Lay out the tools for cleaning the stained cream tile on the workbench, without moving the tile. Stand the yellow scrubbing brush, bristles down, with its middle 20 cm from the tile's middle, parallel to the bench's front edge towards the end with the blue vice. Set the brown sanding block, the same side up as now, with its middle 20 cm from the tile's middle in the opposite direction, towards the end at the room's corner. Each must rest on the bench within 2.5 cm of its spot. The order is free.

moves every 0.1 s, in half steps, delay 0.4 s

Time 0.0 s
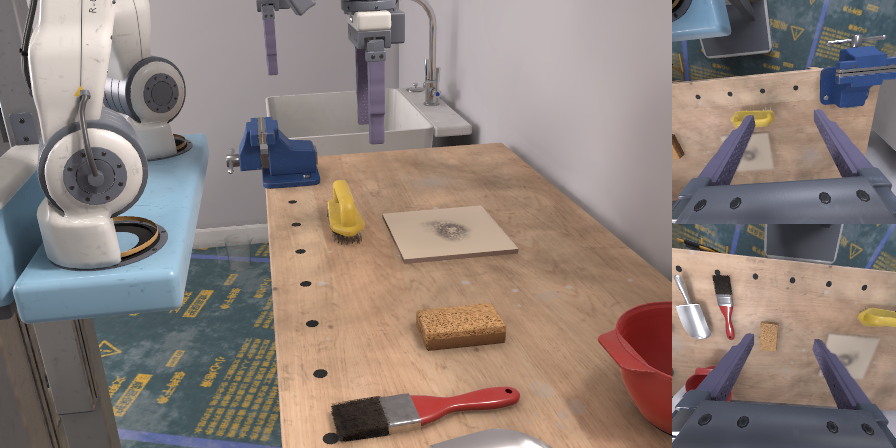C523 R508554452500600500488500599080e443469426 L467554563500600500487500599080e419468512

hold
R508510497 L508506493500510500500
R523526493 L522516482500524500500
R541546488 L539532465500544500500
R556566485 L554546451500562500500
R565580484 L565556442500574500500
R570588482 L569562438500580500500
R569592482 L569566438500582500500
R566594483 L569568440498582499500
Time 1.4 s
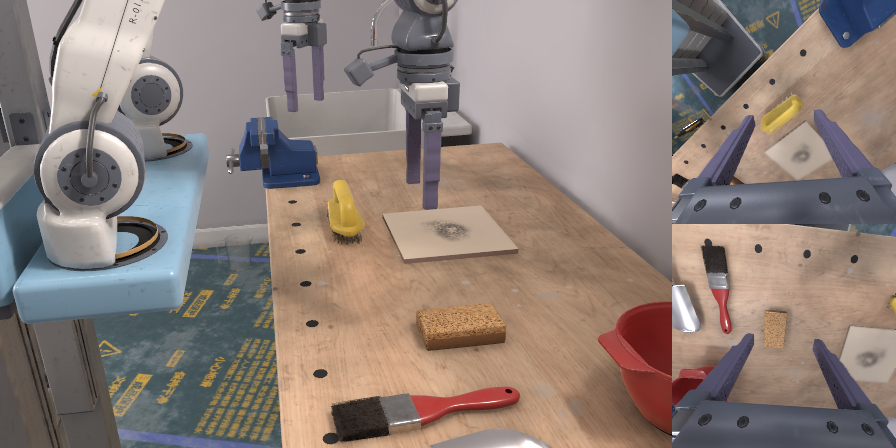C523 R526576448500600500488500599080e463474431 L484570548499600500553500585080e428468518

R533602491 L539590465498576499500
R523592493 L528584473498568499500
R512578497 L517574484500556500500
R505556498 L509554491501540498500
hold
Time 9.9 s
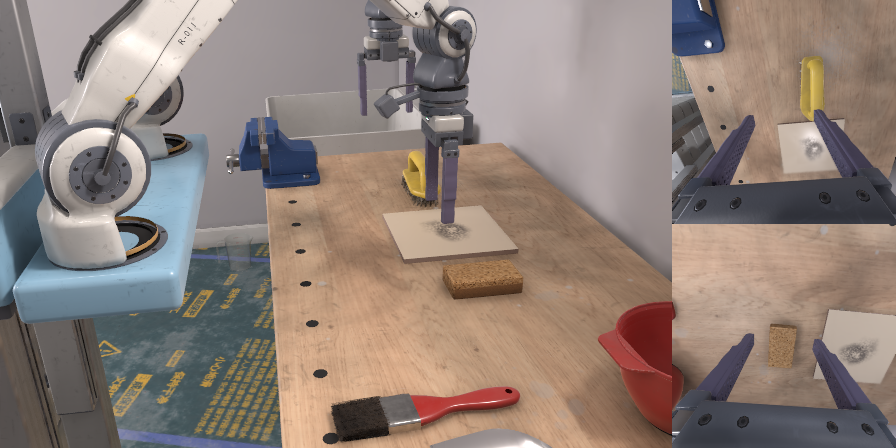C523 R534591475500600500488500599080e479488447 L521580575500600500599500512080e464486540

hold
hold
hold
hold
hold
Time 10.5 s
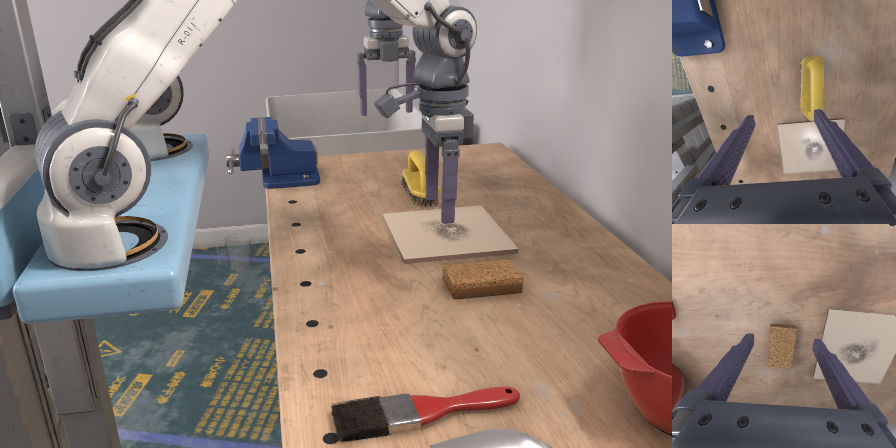C523 R534591475500600500488500599080e479488446 L521580575500600500599500512080e464486540

done
